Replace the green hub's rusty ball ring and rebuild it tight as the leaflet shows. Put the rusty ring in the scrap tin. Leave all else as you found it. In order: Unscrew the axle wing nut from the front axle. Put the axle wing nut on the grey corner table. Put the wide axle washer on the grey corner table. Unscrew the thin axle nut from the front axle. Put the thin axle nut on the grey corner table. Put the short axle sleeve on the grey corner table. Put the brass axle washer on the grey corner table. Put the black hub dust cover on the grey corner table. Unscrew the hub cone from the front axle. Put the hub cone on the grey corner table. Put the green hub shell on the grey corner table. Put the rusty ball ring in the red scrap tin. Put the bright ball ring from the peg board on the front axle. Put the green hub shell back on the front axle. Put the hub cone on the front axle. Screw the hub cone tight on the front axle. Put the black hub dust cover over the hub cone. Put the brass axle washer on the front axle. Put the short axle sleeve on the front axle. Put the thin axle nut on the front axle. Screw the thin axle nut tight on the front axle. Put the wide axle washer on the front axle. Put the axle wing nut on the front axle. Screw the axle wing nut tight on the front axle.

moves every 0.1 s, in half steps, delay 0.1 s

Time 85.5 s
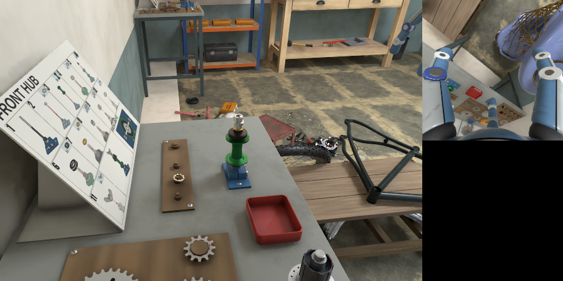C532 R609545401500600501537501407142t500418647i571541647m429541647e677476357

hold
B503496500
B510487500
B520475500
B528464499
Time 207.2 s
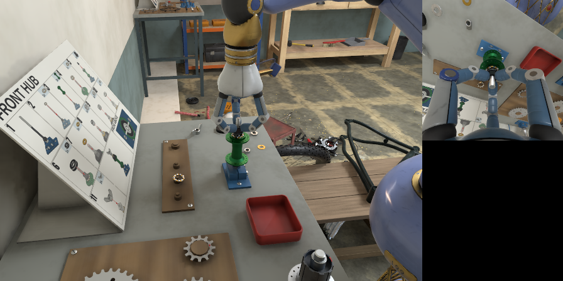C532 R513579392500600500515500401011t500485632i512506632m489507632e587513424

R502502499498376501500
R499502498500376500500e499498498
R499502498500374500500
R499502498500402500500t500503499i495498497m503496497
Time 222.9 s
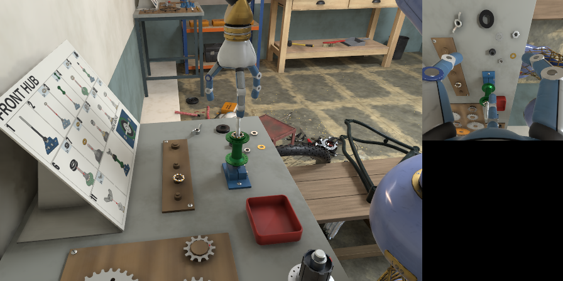C532 R514573422499600500591501459112t500435647i555531647m444532647e595507423

R497462382t500507500i490495500m509495500
R497500378t500508500i490494500m509495500
R497532393t500508500i490494500m510494500
R498574432t500508500i496497500m510494500
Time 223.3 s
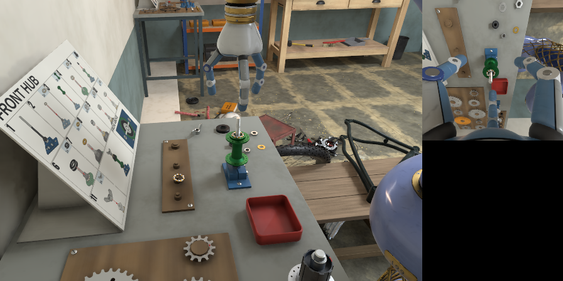C532 R513564400500600501591501459090t500442647i543525647m455526647e593498417

R499606472t500508500i495497500m509495500
R502606495t500508500i492495500m511494500
R504586498t500511500i489494500m511494500
R502556499t500512500i489494500m510494500
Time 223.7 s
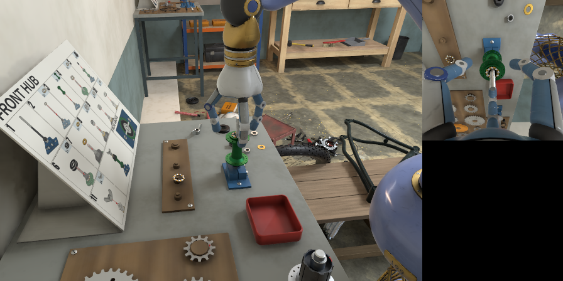C532 R513582392500600500591500459069t500452647i536520647m466520647e588503418

R500532500t500505500i495497500m505497500
R499514498t500506500i495497500m505497500
Rt500506500i495497500m505497500
Ri495497500m505497500
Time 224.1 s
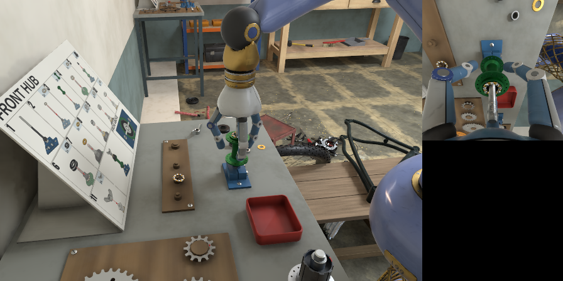C532 R513591392500600500591500459048t500462647i526515647m475514647e586506420

Rt500506500i495497500m506497500
Rt500506500i495497500m506497500
Rt500506500i495497500m506497500
Rt500506500i495497500m506496500
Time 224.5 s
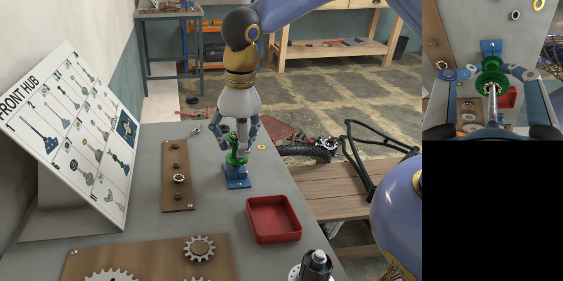C532 R513591392500600500591500459033t500470647i520512647m482511647e586506420

Rt500506499i495497499m506496499
Rt500506499i495497499m502499499
Rt500505500i499500500
Rt500501500i498499499m503499499
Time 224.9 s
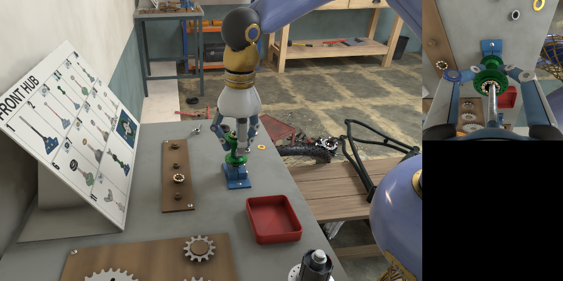C532 R513591392500600500591500459021t500478646i516509647m486508647e586506420

Rt500503498i493496496m509495496
Rt500507496i488492493m513491493
Rt500510495i485491492m515490491
Rt500508497i488493494m512492494
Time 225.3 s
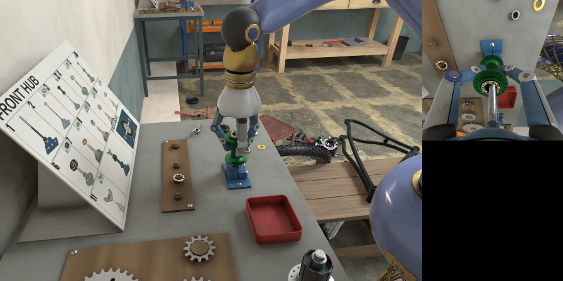C532 R513591392500600500591500459019t500479646i514508646m488507647e586506420

Rt500506498i491495496m509494495
hold
hold
R500474500t500507497i491494495
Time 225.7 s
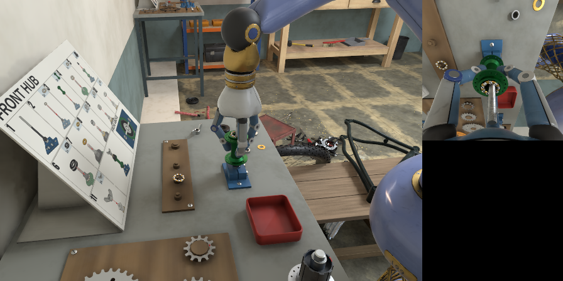C532 R513591392500600500591500459018t500479646i514508646m488507647e586506420

R500448500
R500430500
R499424503
R499420503t500509496i489493494m511493493
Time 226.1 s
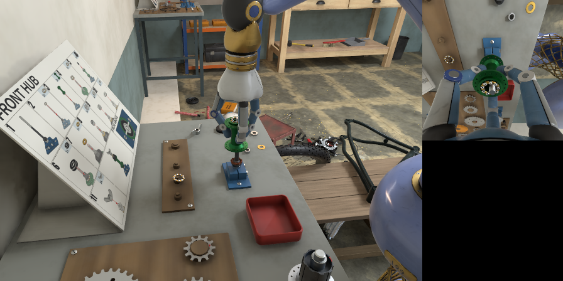C532 R513580392500600500591500459018t500479646i514508646m488507647e588503418

R500420500t500510496i488492493m513492492
R500418500
R498422505499506498500
R484438530499530498500
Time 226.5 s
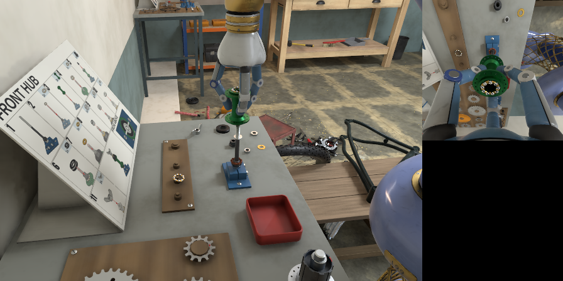C532 R513563392499600500591500459018t500479646i514508646m489507646e591497415

R470460558502560499500
R460486581502584499500
R457504589502598499500
R457518589502604499500
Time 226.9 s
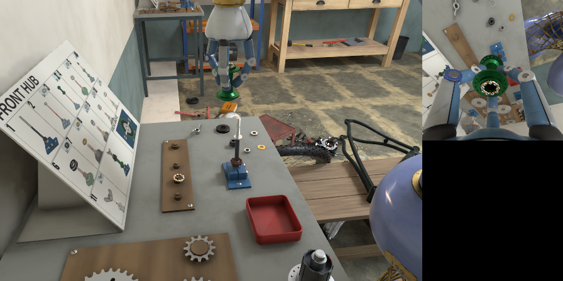C532 R507556404500600499563499423018t500479646i514508646m489507646e588494412

R460526581503606501500
R468544569503606501500
R473564556503606501500
R484584535503604501500
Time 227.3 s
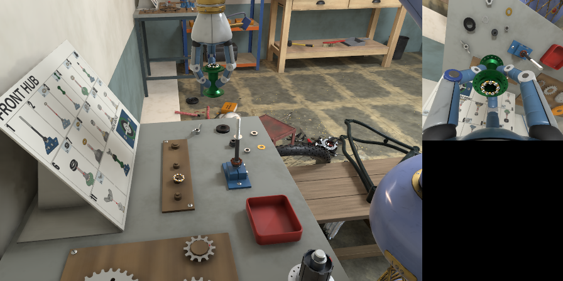C532 R499563420501600499494499400018t500479646i514508646m489507646e580498411

R492600518504604500500
R499612507503598501500
R501616502503588501500
R502604499501554502500
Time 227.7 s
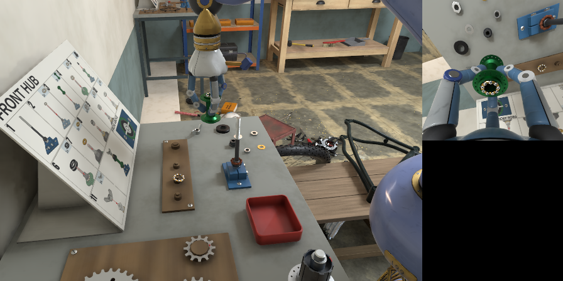C532 R497584424500600500429500429018t500479646i514508646m489507646e576502413

R501584497
R502556499500502500500
R502532499t500508497i491493495m509494495
R499514498t500503499i497498499m503498499
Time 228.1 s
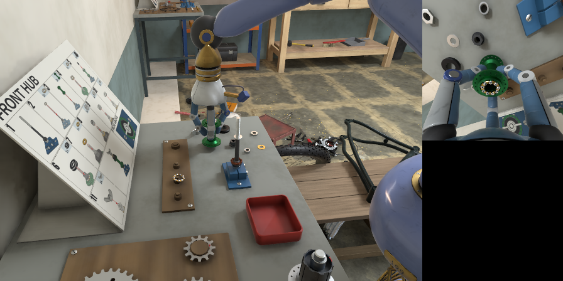C532 R497600424500600500419500442018t500479646i514508646m489507646e573508415

Rt500499500i501500500m499500500
R500500500t500499500i501501500m499501500
Rt500498500i501501500m499501500
Rt500498499i502501499m498501499
Rt500494500i506504500m494503500
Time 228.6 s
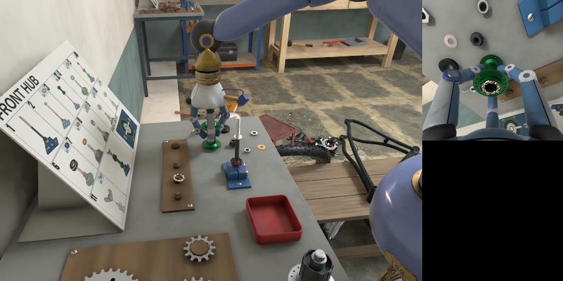C532 R497601424500600500419500442022t500477646i516509647m487508647e572509416

Rt500489500i511507500m486508500
Rt500485500i515509500m482510500
Rt500485500i515508500m483510500
Rt500492500
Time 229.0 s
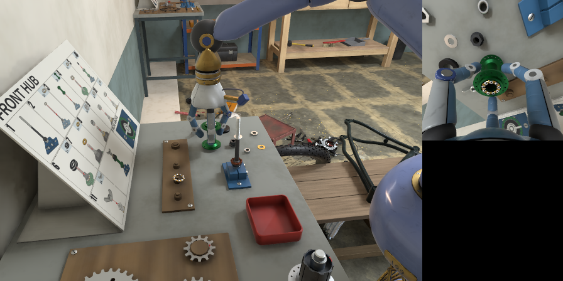C532 R497601424500600500419500442045t500466646i525515646m476514647e572509416

Rt500498500
hold
hold
R500482500e501486493
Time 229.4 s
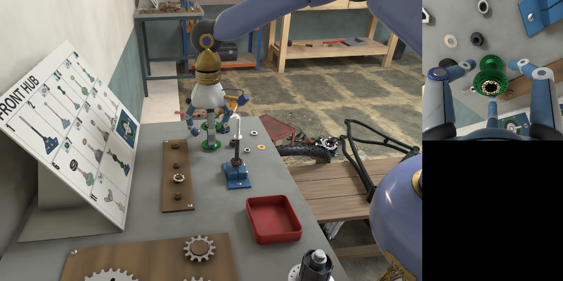C532 R497601424500600500419500441066t500458646i535520646m465520647e572509416

R500460500
R500438500
R502420499501502502500
R507400495499506507500
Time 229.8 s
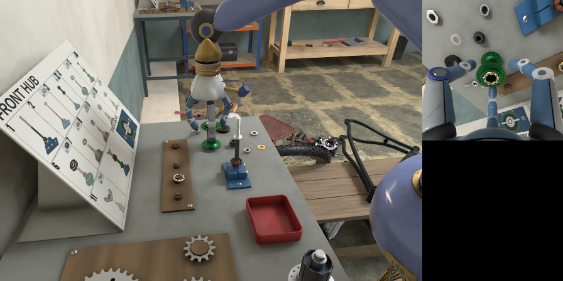C532 R497594424500600500419500441066t500459646i535520646m465521647e573505414

R516390487496512512500t500502500i498499500m502498500
R542410465495522519500t500508500i493496500m507496500
R571438441494528526500t500502500i499500500m501499500e616408450
R590464424489532531500t500510498i487493496m513492496e632408431
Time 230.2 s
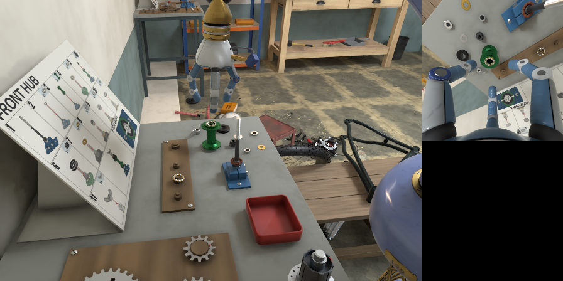C532 R501574420491600499415492449061t500461646i533519646m467519647e585493409

R598482417485534532500t500501500i498499500m502499500e633420419
R596496417482532531500t500503501i497498501m503498501e627440415
R590506420484530528500t500502501i500500502m500500502e616460424
R553542435484526524500t500512497i485491495m516491495e562486462
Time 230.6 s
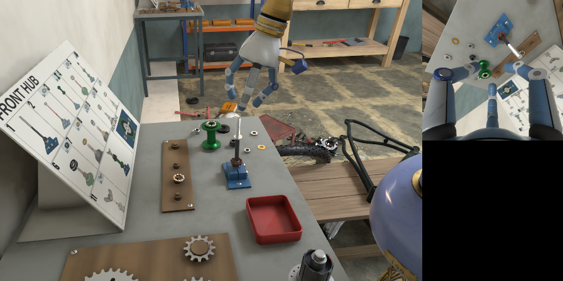C532 R519569404468595497410469471049t500466646i528516646m472516646e612476393

R513580452485520521500t500501500i499499500m501500500
R477598470490512513500t500499501
R463596485
R466578490498500501500
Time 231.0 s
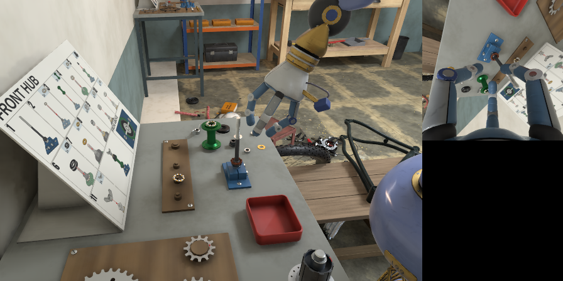C532 R524582394455589494412454487039t500471646i523513646m477513646e614474390

R474556495
R487532499
R491518499
hold
